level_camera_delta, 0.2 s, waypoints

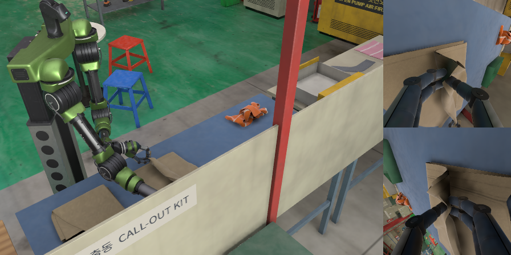R 3 1302 1202, 37 73 57, -51 68 -53, 0, tips 0 -7 146, 12 10 146, -12 10 146. L -283 1280 1460, 63 74 24, 65 -67 36, 0, tips 0 3 143, 12 -9 145, -12 -10 146. Base. Camera 1367, -2 60 80, 100 4 0

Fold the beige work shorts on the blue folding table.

R493509494502498496500t500534475i500474486m500474486 L487518491502503496500t500471480i500524488m500525487 B500500500
